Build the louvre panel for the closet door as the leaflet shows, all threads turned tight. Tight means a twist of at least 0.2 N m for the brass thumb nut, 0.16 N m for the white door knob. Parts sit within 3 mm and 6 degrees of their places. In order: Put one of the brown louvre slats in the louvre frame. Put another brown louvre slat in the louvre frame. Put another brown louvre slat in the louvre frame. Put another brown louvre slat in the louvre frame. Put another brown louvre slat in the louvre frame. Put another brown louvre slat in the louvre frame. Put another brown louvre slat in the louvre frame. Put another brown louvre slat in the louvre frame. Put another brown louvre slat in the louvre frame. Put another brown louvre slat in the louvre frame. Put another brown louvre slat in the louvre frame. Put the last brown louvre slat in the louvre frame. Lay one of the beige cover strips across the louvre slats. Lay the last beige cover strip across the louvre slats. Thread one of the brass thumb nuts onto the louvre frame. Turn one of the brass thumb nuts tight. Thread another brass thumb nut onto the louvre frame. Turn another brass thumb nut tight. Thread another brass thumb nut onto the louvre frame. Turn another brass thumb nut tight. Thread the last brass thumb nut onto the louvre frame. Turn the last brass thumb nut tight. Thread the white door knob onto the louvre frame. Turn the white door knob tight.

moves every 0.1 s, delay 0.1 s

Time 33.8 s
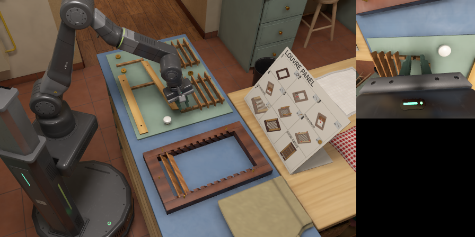C550 R506757486522597509410523464022e420644489

R512499552497501508500
R512499551497501508500
R511500548497500508500
R509505537498500506500
R505509525499500504500
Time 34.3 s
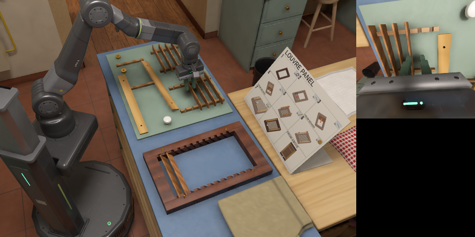C550 R514757516504600501407504464022e431653504

R502506512
hold
hold
hold
R499500500
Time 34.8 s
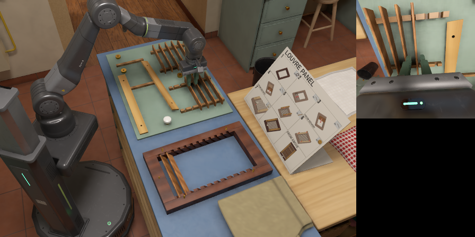C550 R515760523500600500407500464022e434657508

R499500499
hold
hold
hold
R498509498
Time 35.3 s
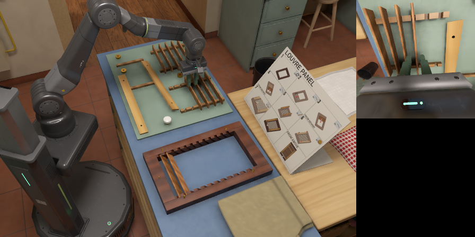C550 R515760523500600500407500464022e434657508

R498518497
R499520498
R500515499
R499508499
hold
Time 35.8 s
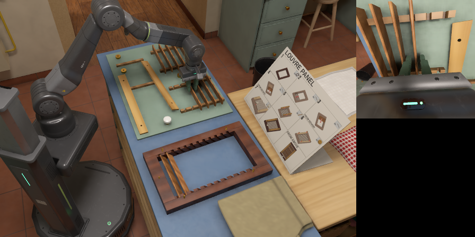C550 R515768522500600500407500464022e437660509

hold
R498499500500500500478
hold
hold
hold
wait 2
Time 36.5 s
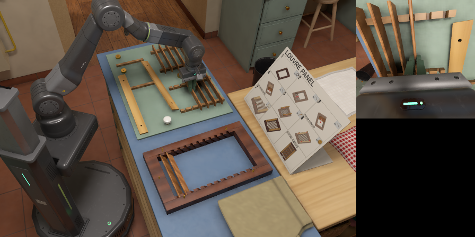C550 R515768522500600500407500464005e437660509

hold
hold
hold
R499499499
hold
R499498499
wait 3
R499481500
R498464497
